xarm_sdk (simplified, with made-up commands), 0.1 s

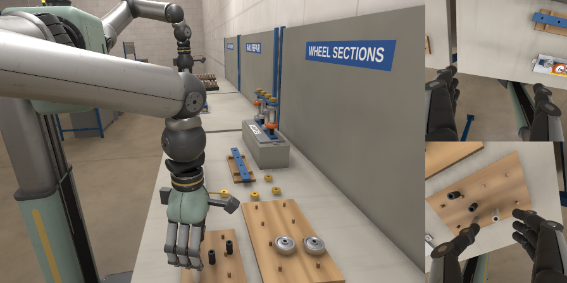R 353 -480 99, 0 0 -100, -43 -90 0, 57, tips 0 -38 145, 23 36 146, 0 36 146, -23 36 146. L 425 329 302, 1 0 -100, 0 -100 0, 126, tips 0 76 145, 23 -74 147, 0 -74 147, -23 -74 147. Base. Camera 333 -915 488, 15 93 -35, 98 -17 -5
right.set_servo_cartesian([352.7, -479.9, 99.5, 179.8, -0.2, -25.3])
right.set_gripper_position(383)
right.move_thumb(0.0, -38.1, 144.8)
right.move_index(23.0, 35.8, 146.2)
right.move_middle(0.0, 36.5, 146.5)
right.move_ring(-23.0, 36.1, 146.2)
left.set_servo_cartesian([424.6, 329.3, 301.8, -179.8, -0.3, 0.0])
left.set_gripper_position(850)
left.move_thumb(0.0, 75.7, 144.9)
left.move_index(23.0, -74.0, 146.6)
left.move_middle(0.0, -74.0, 146.6)
left.move_ring(-23.0, -74.0, 146.6)
base.move(0.0, 0.0, 0.0)

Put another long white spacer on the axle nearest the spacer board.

right.set_servo_cartesian([352.7, -479.2, 98.5, 179.8, -0.1, -25.3])
right.set_gripper_position(378)
right.move_thumb(0.0, -36.8, 144.9)
right.move_index(23.0, 34.5, 146.2)
right.move_middle(0.0, 34.9, 146.5)
right.move_ring(-23.0, 34.7, 146.2)
left.set_servo_cartesian([424.5, 329.4, 301.8, -179.9, -0.2, 0.1])
base.move(0.0, 0.1, 0.0)
